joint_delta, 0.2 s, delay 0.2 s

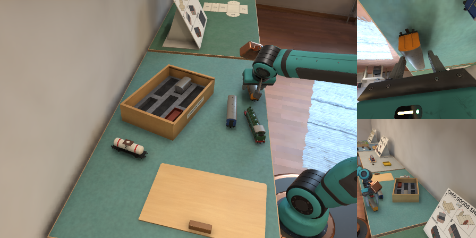R joints 34 -31 137 -32 52 61, 312 -281 35, 10 -58 -81, 98 17 0, 58. Camera 409 764 684, 15 -76 -63, -98 -20 1

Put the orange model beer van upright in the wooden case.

R501501501500498499462
